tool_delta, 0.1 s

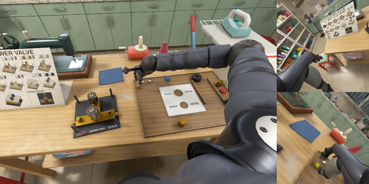R 3 524 522, 0 100 0, -30 0 96, 26, tips 15 26 125, 24 68 126, 7 68 126, -10 40 66, -21 39 60. L -524 279 -102, 0 100 0, 65 0 -76, 96, tips 15 12 123, 21 -106 124, 4 -106 125, -13 -107 122, -28 -104 102. Base. Head -30 50. Camera 592, 0 77 64, 100 0 0

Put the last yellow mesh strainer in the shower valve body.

R500499508500500500499t500500500i500500500m500500500r500501500l500500500 L500500500t500500500 B500500500
